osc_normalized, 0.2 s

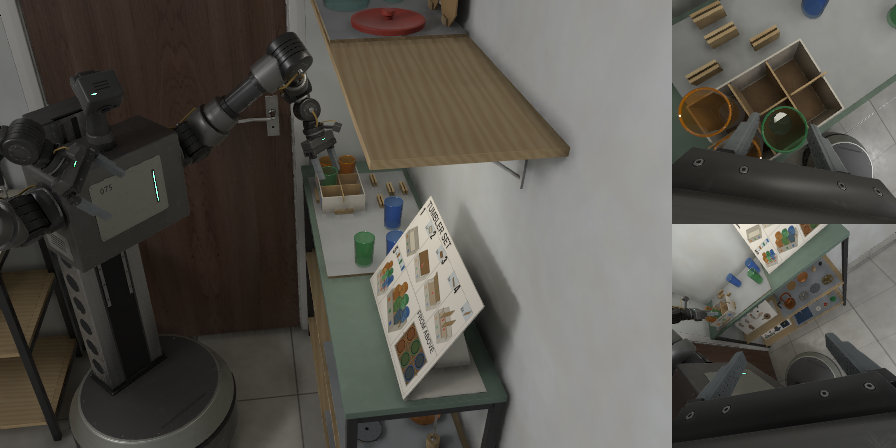R 291 -134 1203, 36 58 -73, 55 -77 -34, 110. L 289 614 922, 41 1 -91, 3 -100 1, 66. Base. Camera 1446 -754 1964, -52 63 -57, 77 64 0

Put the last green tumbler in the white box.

[0.000, 0.000, 0.000, 0.000, 0.000, 0.000, -1.00, 0.003, -0.036, 0.099, 0.000, 0.000, 0.000, -0.45, 0.000, 0.000, 0.000]
